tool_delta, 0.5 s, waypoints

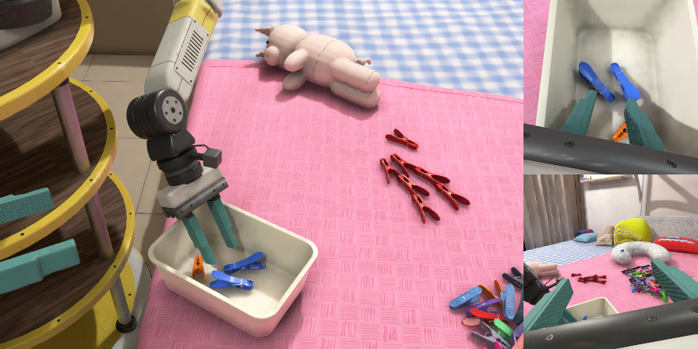R -218 418 393, 86 7 50, 50 -22 -84, 110. L -74 745 645, 37 86 -35, -70 0 -72, 41. Camera 1298, 0 66 75, 100 0 0

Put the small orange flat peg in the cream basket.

R500500500500500500500 L534500413500500500540
